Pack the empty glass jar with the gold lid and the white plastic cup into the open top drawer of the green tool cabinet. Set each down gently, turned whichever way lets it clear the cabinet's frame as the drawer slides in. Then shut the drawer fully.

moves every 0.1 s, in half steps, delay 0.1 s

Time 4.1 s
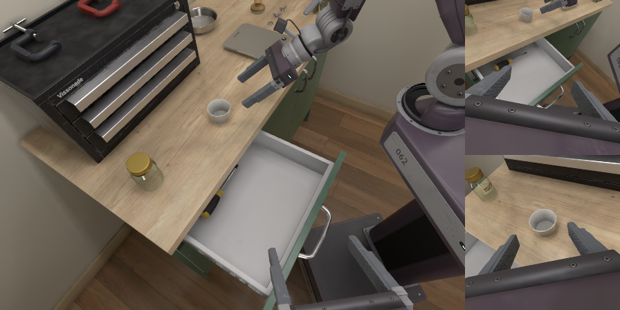C558 R499629381422562491489500599089e565526374 L524603270492562578599497513110e578522233

R463528495
R443544493
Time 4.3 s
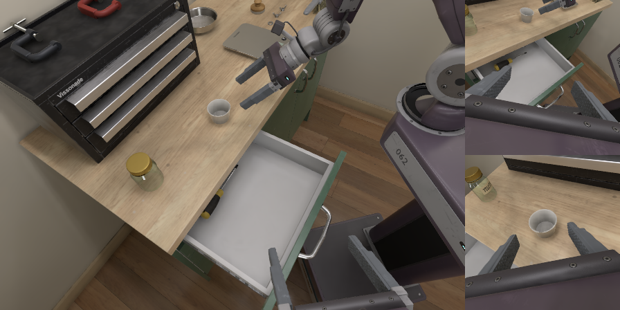C558 R496631381422562491489500599089e564527374 L524603270492562578599497513110e578522233

R431554492
R435552493
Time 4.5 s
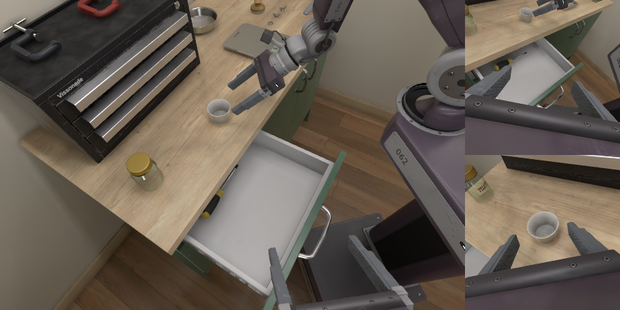C558 R489636380422562491488500599089e558531374 L524603270492562578599497513110e578522233

R445542495500502502497
R459530495
